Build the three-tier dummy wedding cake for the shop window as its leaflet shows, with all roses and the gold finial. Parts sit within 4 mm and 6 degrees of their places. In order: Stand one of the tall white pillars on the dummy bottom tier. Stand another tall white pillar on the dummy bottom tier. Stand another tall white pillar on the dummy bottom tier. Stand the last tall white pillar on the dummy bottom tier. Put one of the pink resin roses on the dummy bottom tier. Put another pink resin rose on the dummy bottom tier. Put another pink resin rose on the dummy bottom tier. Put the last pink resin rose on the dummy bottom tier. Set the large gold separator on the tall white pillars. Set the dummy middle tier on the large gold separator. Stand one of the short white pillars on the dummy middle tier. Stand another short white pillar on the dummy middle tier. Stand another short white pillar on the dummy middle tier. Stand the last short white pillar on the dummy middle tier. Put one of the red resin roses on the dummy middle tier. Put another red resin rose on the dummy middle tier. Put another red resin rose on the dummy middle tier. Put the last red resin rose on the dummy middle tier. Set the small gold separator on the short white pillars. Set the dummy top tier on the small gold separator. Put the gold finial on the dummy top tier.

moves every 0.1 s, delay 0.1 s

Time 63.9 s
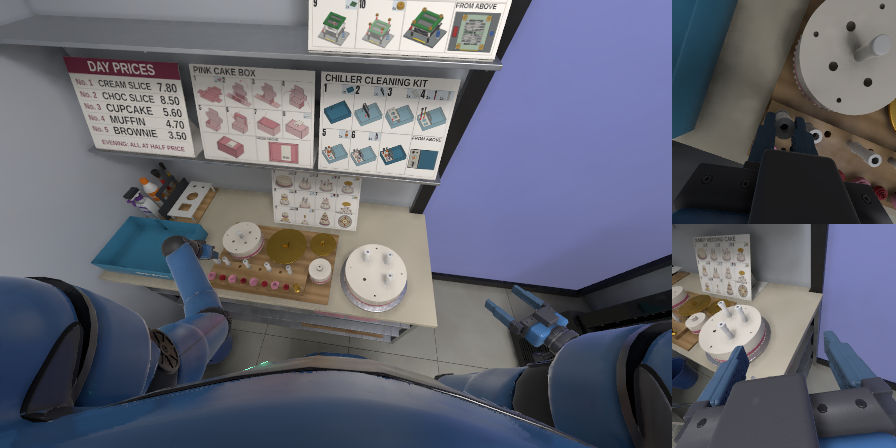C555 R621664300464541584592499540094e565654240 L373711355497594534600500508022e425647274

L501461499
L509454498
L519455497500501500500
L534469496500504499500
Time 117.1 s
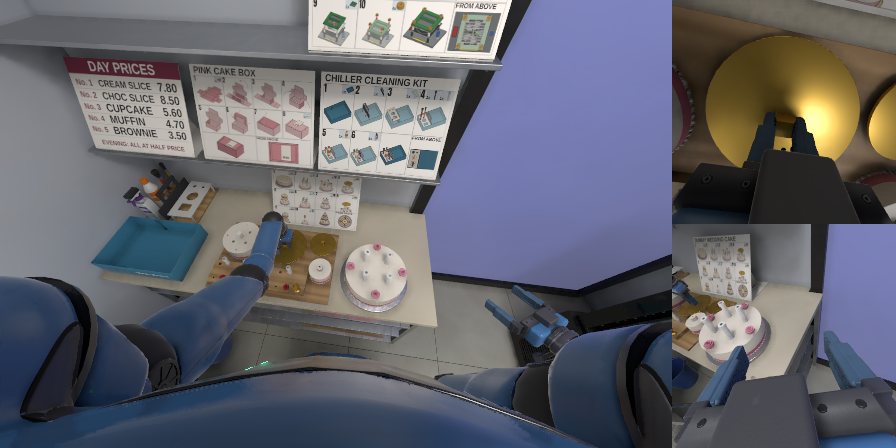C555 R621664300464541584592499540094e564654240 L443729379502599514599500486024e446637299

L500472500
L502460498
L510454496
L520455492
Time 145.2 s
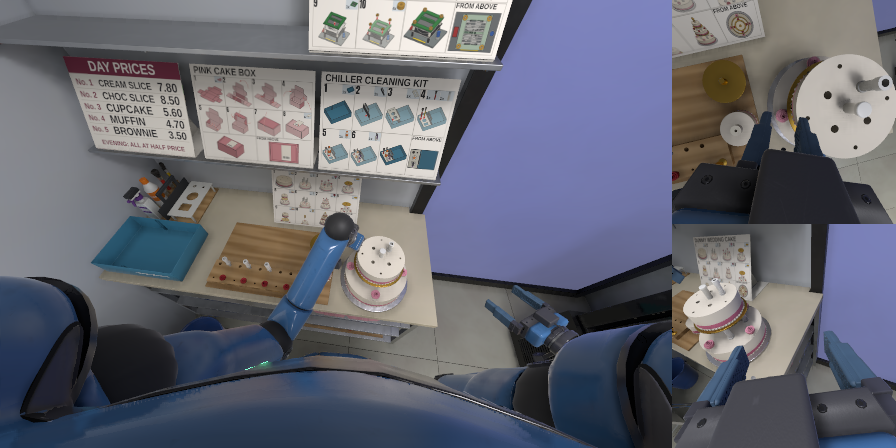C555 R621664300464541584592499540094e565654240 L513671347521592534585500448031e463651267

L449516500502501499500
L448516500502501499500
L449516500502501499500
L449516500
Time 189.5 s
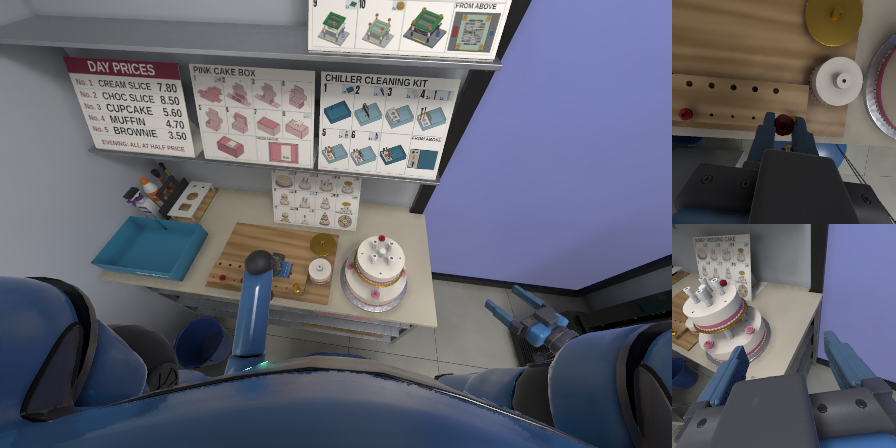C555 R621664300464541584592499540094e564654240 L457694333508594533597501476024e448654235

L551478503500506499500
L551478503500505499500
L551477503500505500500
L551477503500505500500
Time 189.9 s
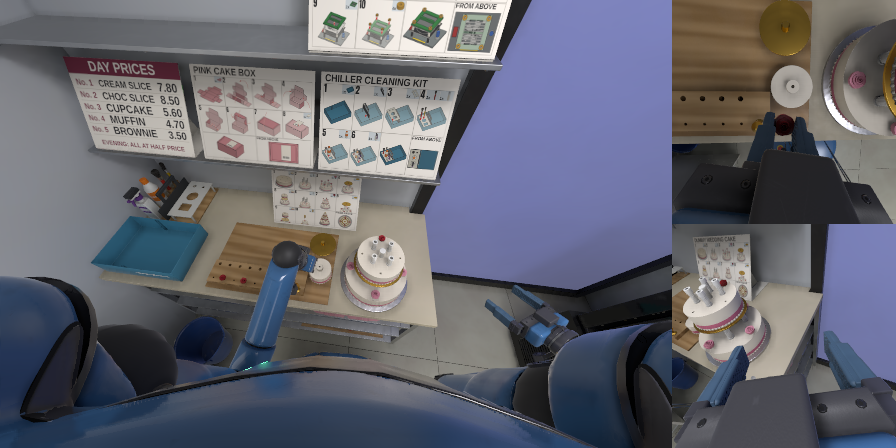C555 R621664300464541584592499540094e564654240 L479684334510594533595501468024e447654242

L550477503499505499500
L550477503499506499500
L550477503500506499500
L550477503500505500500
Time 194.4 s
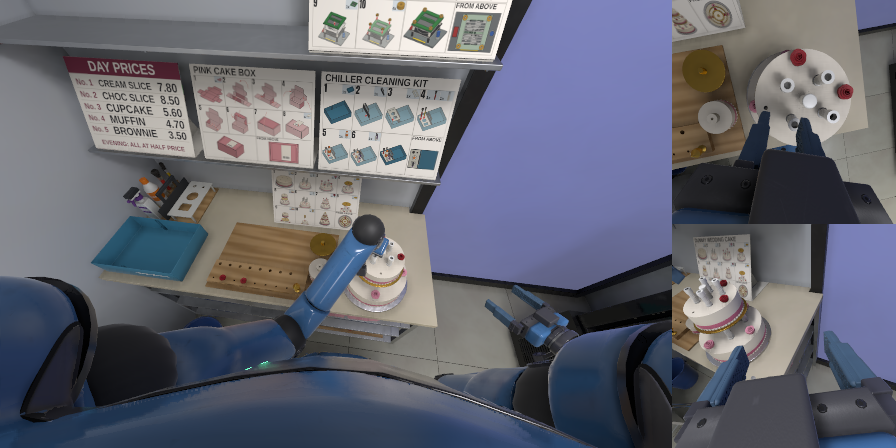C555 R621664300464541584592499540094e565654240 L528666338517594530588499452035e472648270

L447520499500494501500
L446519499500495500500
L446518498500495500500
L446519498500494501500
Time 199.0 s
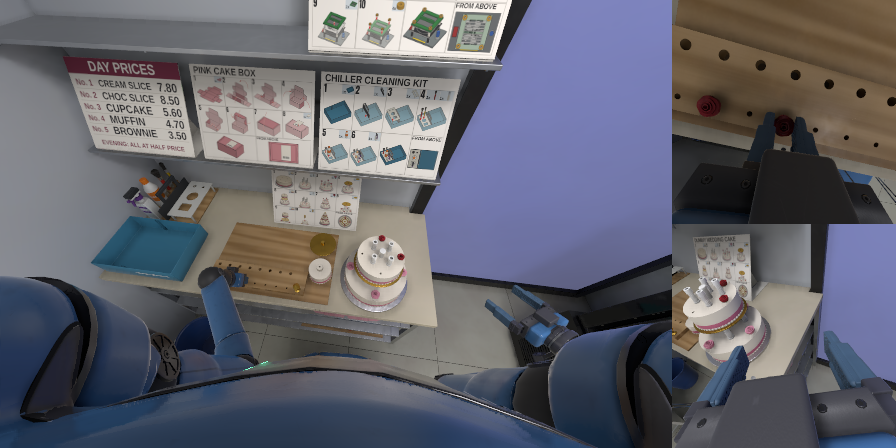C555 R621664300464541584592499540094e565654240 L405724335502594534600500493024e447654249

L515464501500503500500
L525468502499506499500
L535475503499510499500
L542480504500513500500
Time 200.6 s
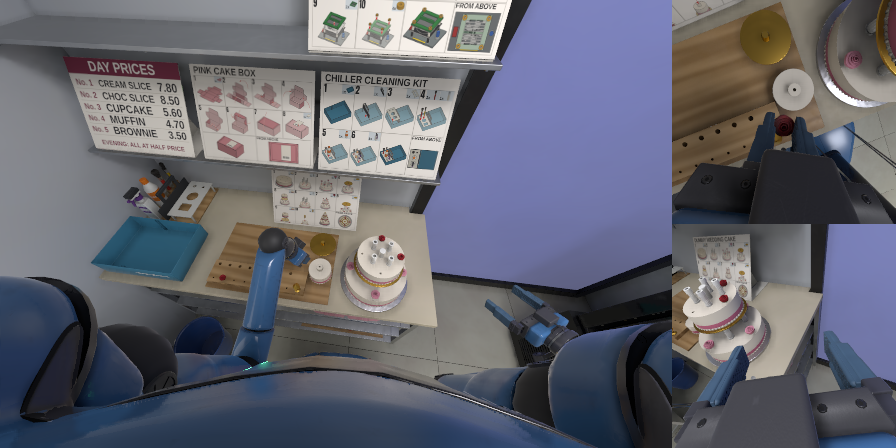C555 R621664300464541584592499540094e564654240 L475683340522594526575500434024e449654250

L551480504500514500500
L550480504500514499500
L550480504500514499500
L550481503500514500500
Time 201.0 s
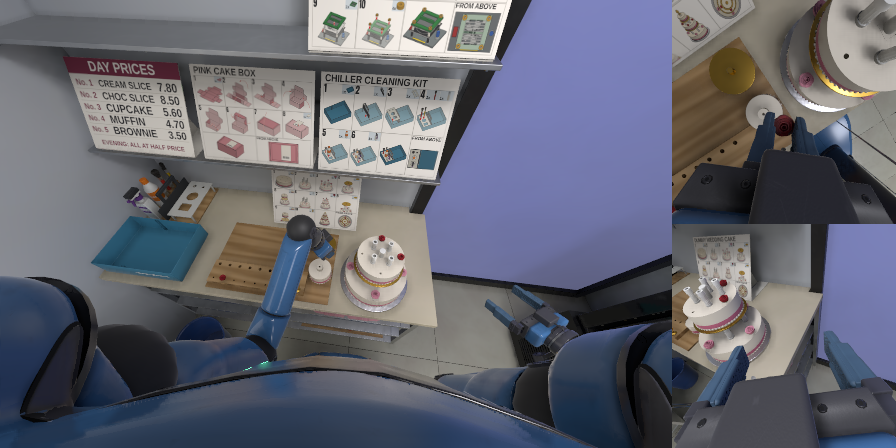C555 R621664300464541584592499540094e564654240 L497675342527594521560501420024e455653262

L547483503500514500500
L541487502500514499500
L534499502500510499500
L526511502500505500500
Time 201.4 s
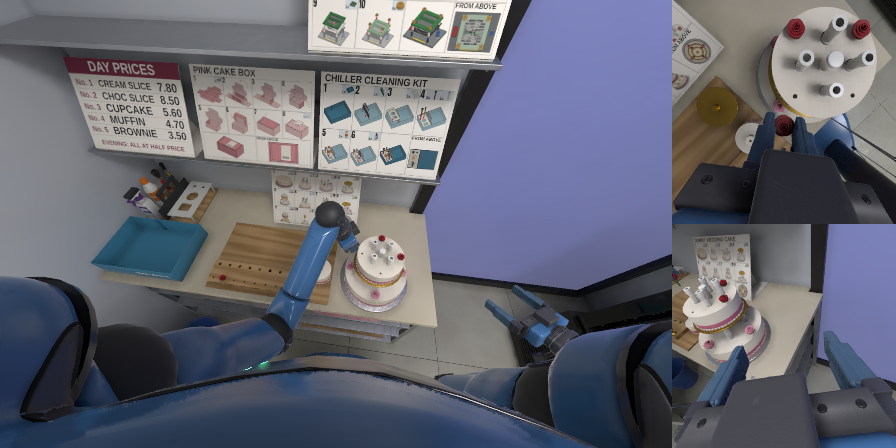C555 R621664300464541584592500540094e564654240 L517668343531594515542501409024e464649273

L515515501
L505513500
L500508500500500499500
L499503500
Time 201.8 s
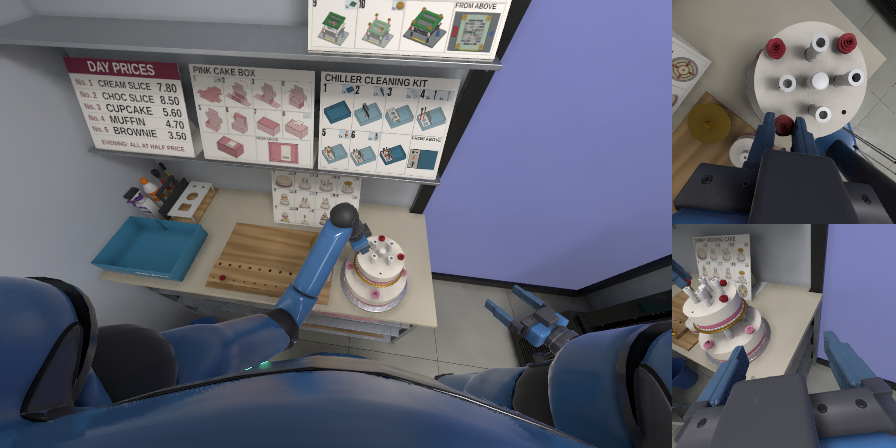C555 R621664300464541584592500540094e564654240 L525673344531594513538501407024e466648274

hold
hold
L501502500
L501506500
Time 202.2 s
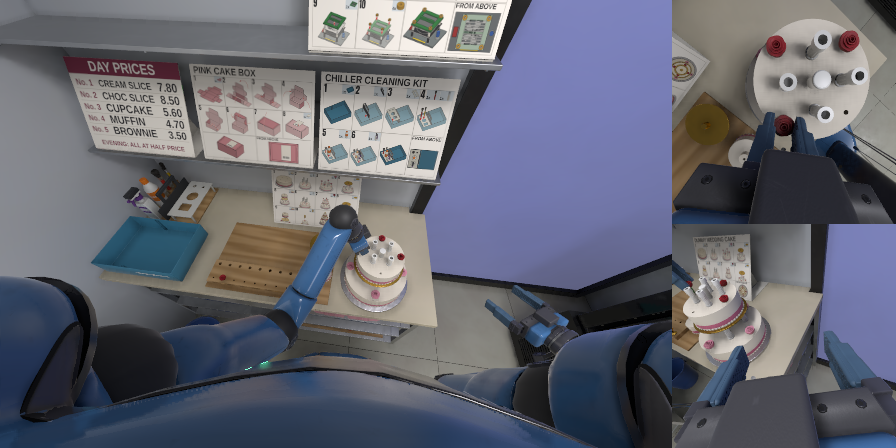C555 R621664300464541584592499540094e564654240 L525674344532594513538500407024e466648273

L500510500
L499513500
L499513500
L500510500500500500511
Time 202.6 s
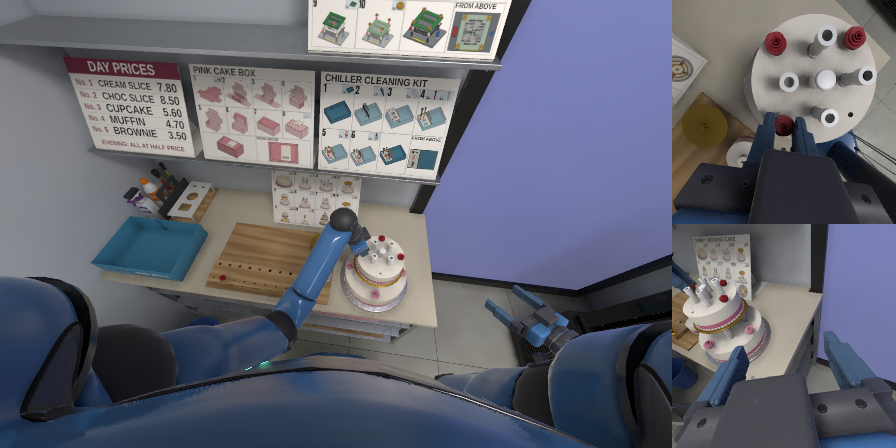C555 R621664300464541584592499540094e564654240 L525678344532594513538500407024e466649272

L500506499
hold
L500500500
hold
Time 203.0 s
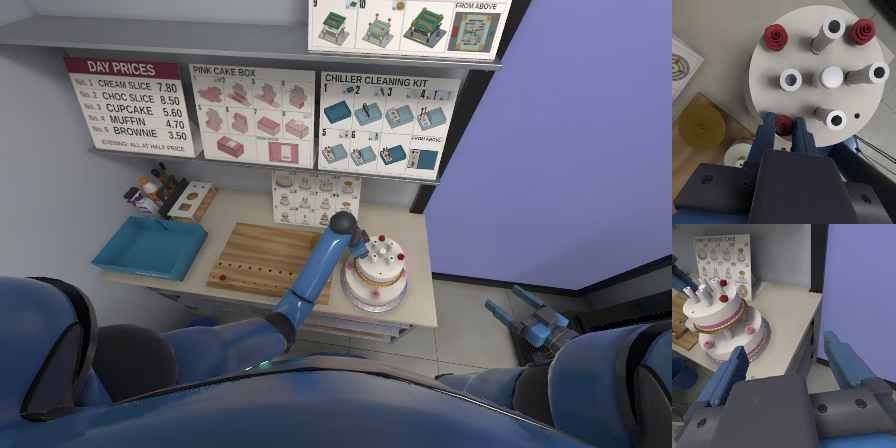C555 R621664300464541584592499540094e564654240 L525681344532594513538500407024e465649272

hold
hold
hold
L500493500
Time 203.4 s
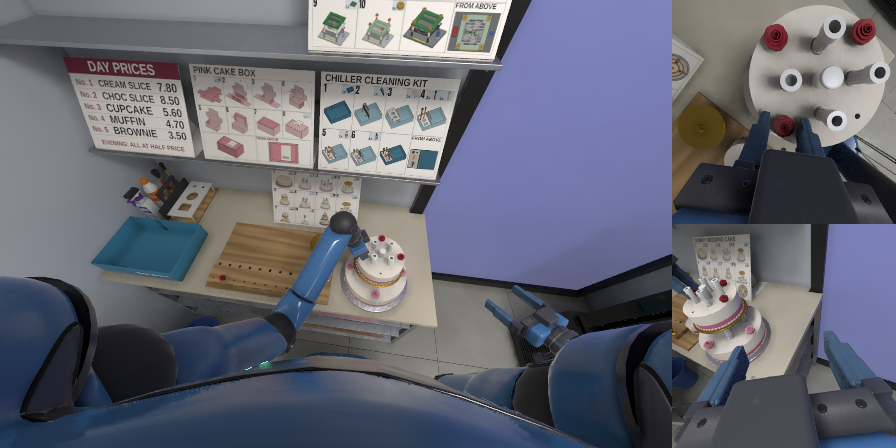C555 R621664300464541584592499540094e564654240 L525681344532594513538500407035e465649272

L499485499
L493474499
L485468499500499500500
L474479499500495500500
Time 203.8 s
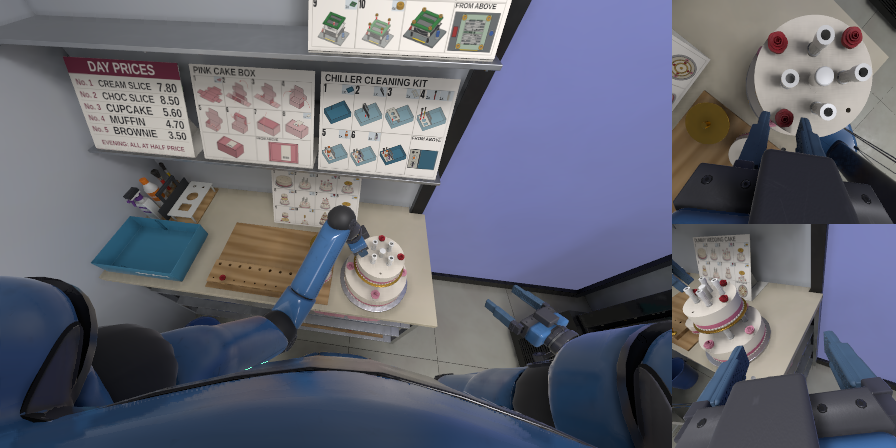C555 R621664300464541584592500540094e564654240 L523673344532594513538500407035e465649273

L464496499500490500500
L455509499499487500500
L449514498500487500500
L447516498500488501500
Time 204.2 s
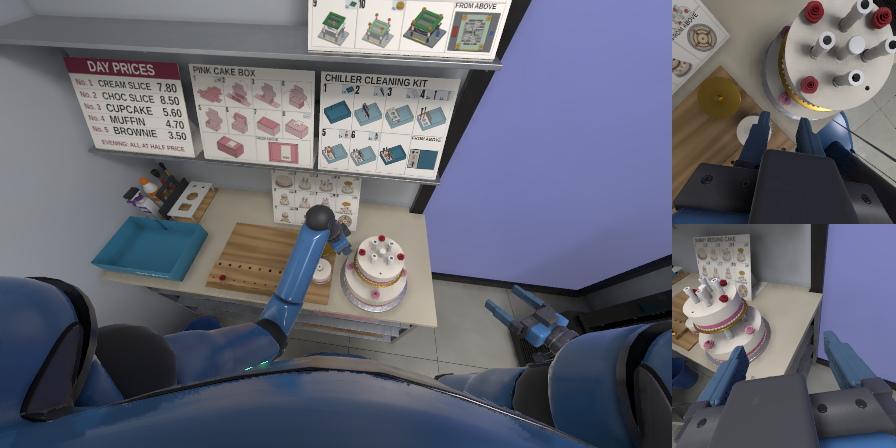C555 R621664300464540584592500540094e564654240 L506672343530594518552500414035e460651269

L447516498500488501500
L448516499500488500500
L448516498500488500500
L447516498500487501500
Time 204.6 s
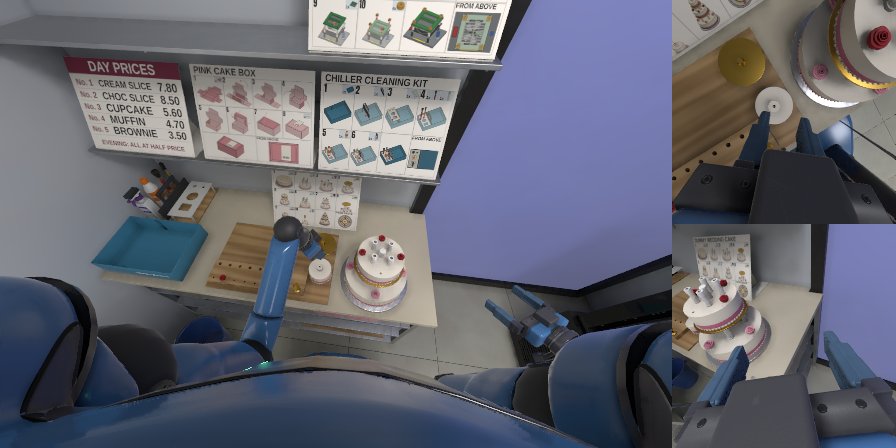C555 R621664300464540584592499540094e565654240 L483679342526594523566500425035e452654258

L447515498500487501500
L448515499500488501500
L447516499500488501500
L447517498500488500500
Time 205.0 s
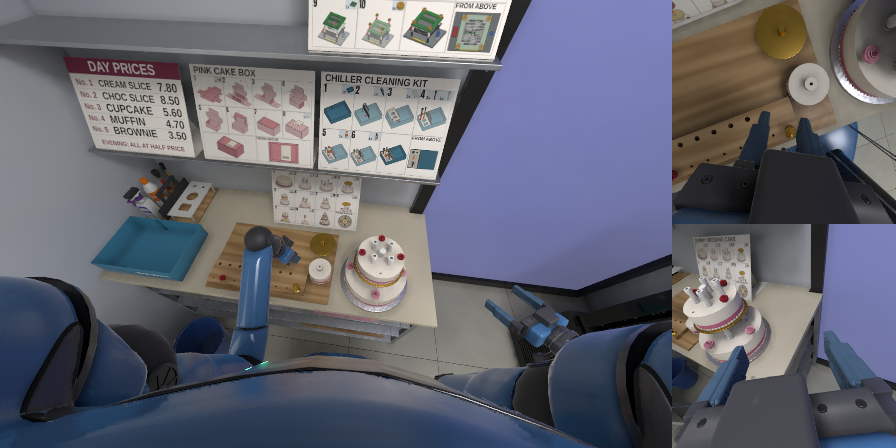C555 R621664300464540584592499540094e565654240 L460685342521594527579500439035e449654250

L447516498500488500500
L447516499500487501500
L447516498500487501500
L447516498500488501500
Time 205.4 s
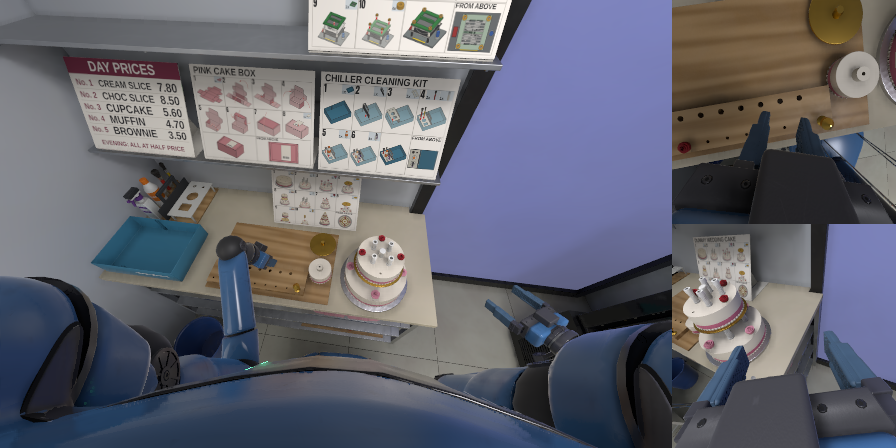C555 R621664300464541584592499540094e564654240 L436693340516594531589499455035e448654247

L447515499500488501500
L447515499500488501500
L446516498500487501500
L446516498500487501500
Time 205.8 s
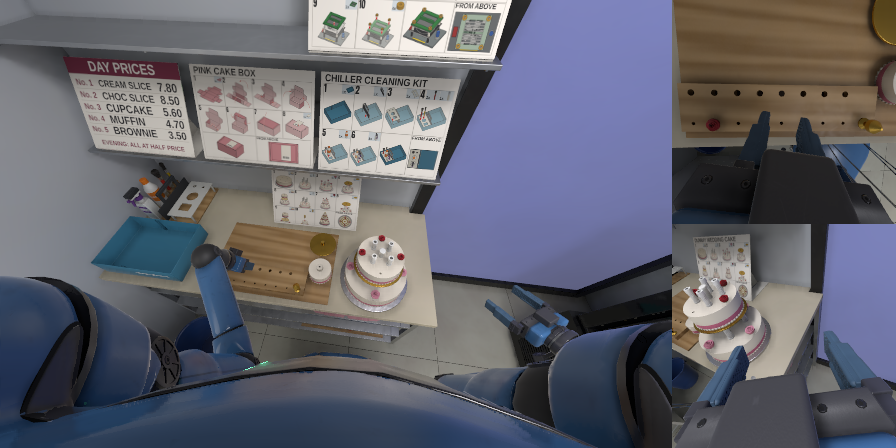C555 R621664300464541584592499540094e564654240 L413700339510594533596499472035e446654250

L447515499500487501500
L451515499500487501500
L458516499500487501500
L466523499500491501500
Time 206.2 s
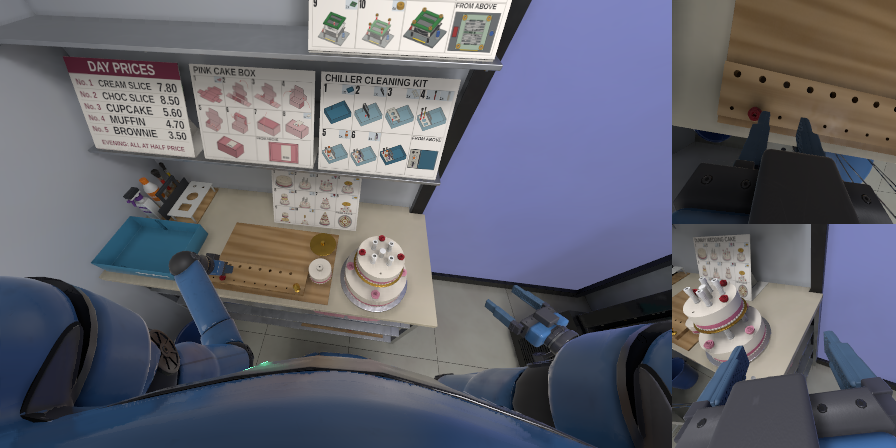C555 R621664300464541584592499540094e565654240 L391707338503594534600500491035e441654256

L474529499
L485526500
L494518501
L499509500
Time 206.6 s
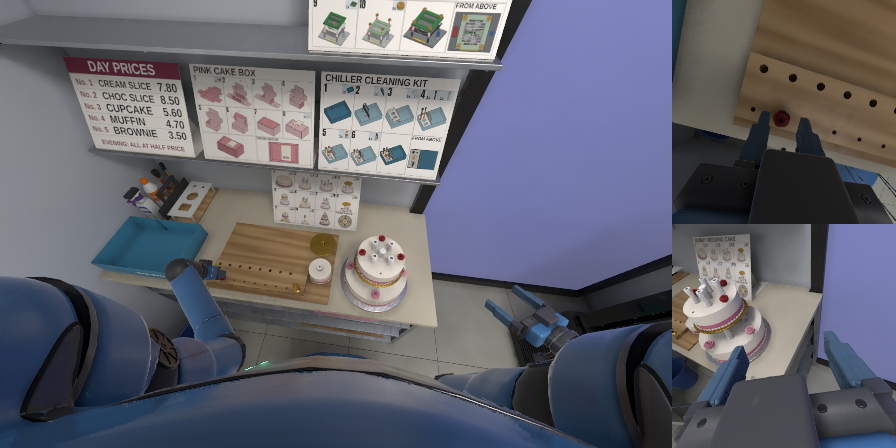C555 R621664300464541584592499540094e565654240 L382718338501594534600500497035e436653260

hold
hold
hold
L500507500
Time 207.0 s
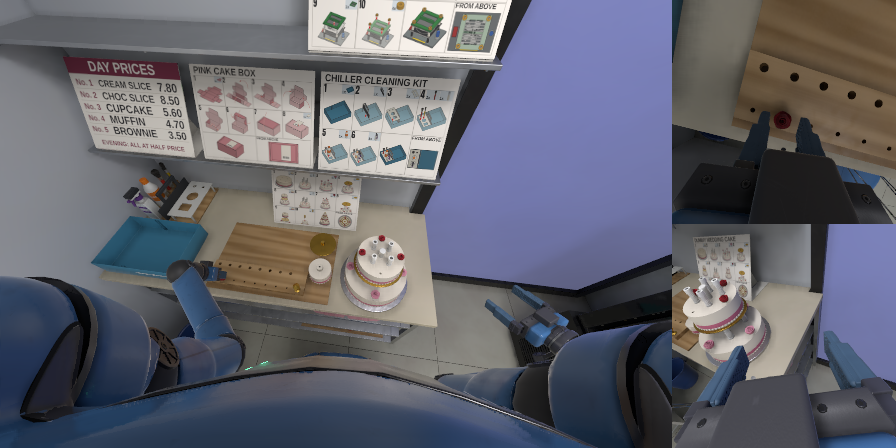C555 R621664300464541584592499540094e564654240 L382719338501594534600500497035e435652260

L500515500
L500517501
L500515501
L500510500
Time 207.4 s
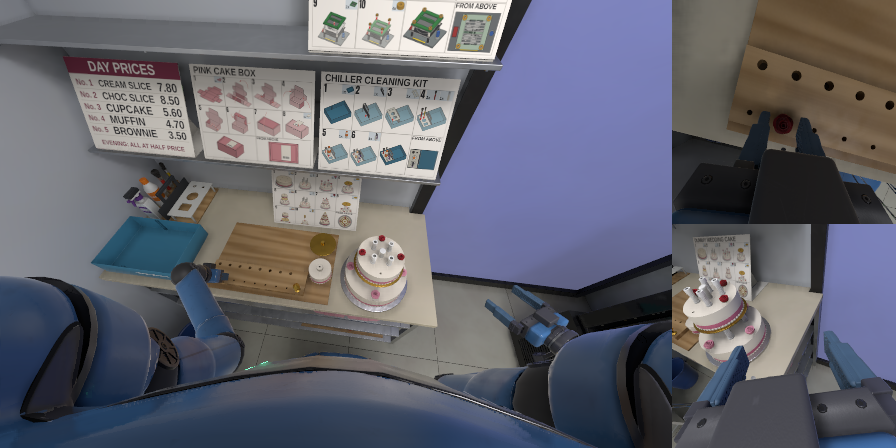C555 R621664300464541584592499540094e565654240 L382724338501594534600500497035e435652261

L500503499
hold
L500500499500500500465
hold
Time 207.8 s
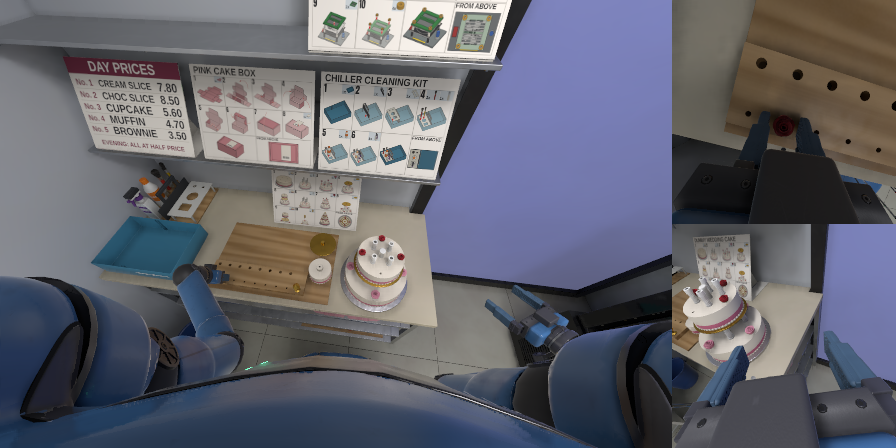C555 R621664300464541584592499540094e564654240 L382727338501594535600500497035e434652261

L500500500
hold
hold
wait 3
L500493500
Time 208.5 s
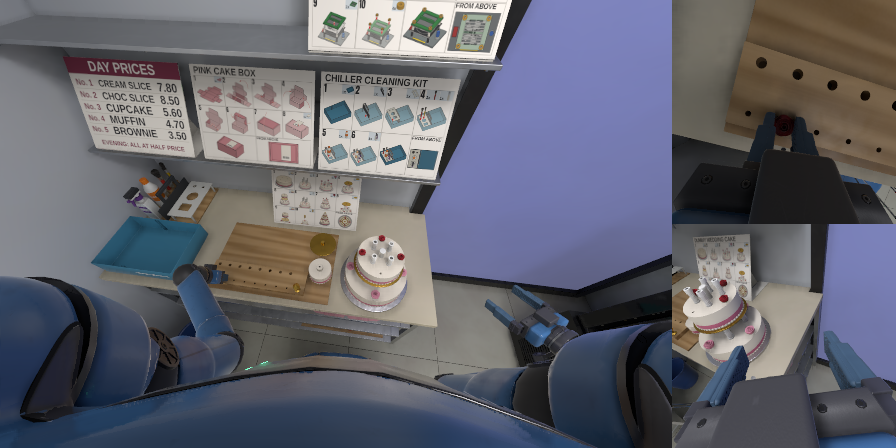C555 R621664300464541584592499540094e564654240 L382727338501594534600500497024e434652261

L501485500
L503473499
L508463499
L523462498500502499500
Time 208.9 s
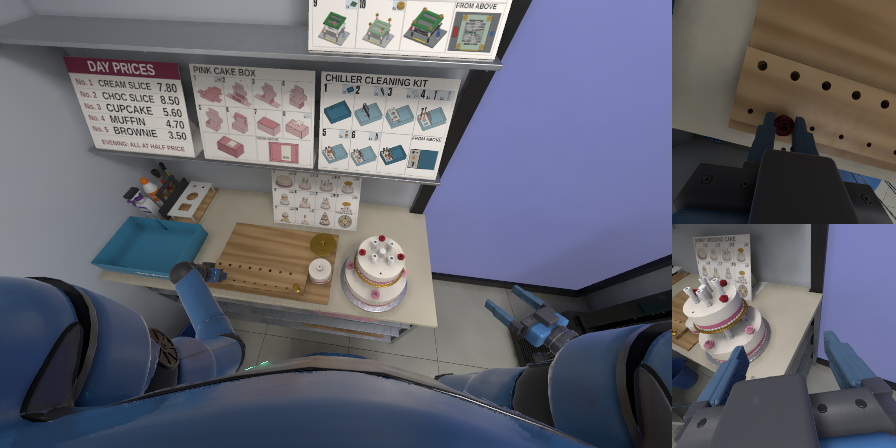C555 R621664300464541584592499540094e565654240 L382720338501594535600501497024e436653259

L538468497499504499500
L547476497500505500500
L551482496500506500500
L553484495500506499500
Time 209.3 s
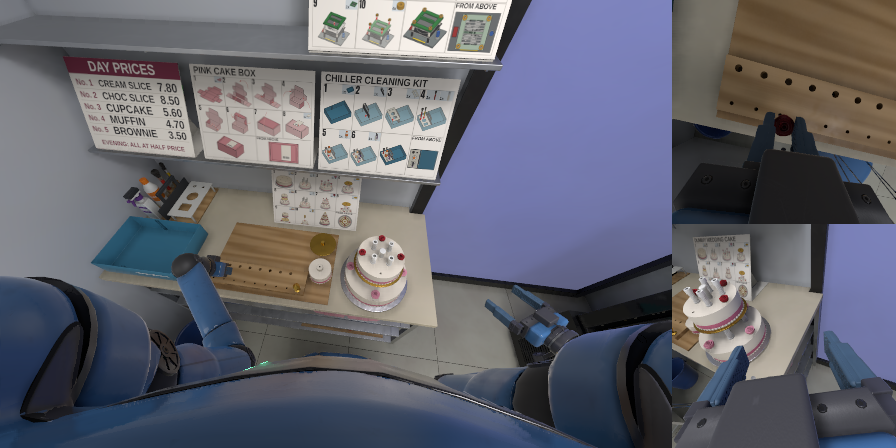C555 R621664300464541584592499540094e564654240 L397706337502594534600501492024e443654253

L553485496500506499500
L554485496500506499500
L554485495500506499500
L554485495500506499500
